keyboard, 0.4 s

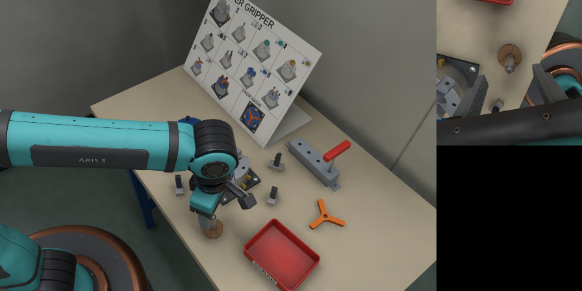R -11 742 399, -1 100 1, -42 0 -91, 66. Camera 840, 0 79 62, 100 0 0

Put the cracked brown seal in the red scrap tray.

> f5
